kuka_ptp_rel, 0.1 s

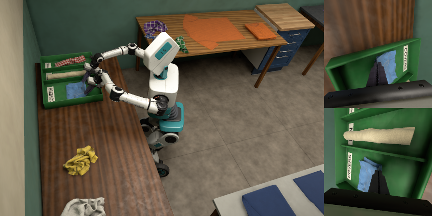R joints 90 32 -91 70 83 -57 -73, 699 -161 60, 49 24 -84, -78 -32 -54, 2. L joints 101 -2 -109 66 74 -70 5, 643 -24 64, 55 8 -83, 77 32 55, 3. Torso joints 258. Base. Camera 146 1422 1606, -6 -67 -74, -99 -5 12

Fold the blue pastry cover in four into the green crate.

R: PTP_REL {A1 -0.15, A2 0.41, A3 -0.13, A4 0.72, A5 0.05, A6 -0.69, A7 0.31}
R: GRIP(0.0)
L: PTP_REL {A1 -0.44, A2 0.21, A3 0.36, A4 0.45, A5 0.42, A6 -0.06, A7 0.11}
L: GRIP(4.4)
